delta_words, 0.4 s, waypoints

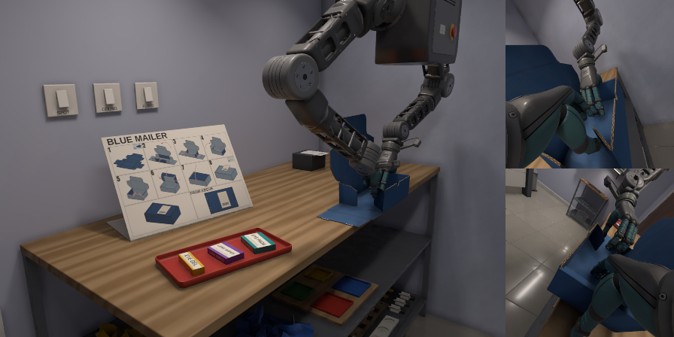R 472 396 1332, 1 100 3, -64 3 -76, 96, tips 15 -12 123, 21 108 123, 4 105 125, -13 107 121. L 389 355 1207, 22 92 32, -22 37 -90, 44, tips 15 -17 124, 21 -77 125, 4 -77 125, -12 -77 122. Base. Camera 1194, -1 23 97, 100 2 0

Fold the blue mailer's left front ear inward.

R right 6 down 9 away 5 tipaway 2 tipright 2 close 10t500501501i500499500m500484502r500500500 L left 14 up 50 near 39 tipaway 3 ccw 13 tipleft 2 open 52t501533497i500473500m500470500r500471500 B500500500
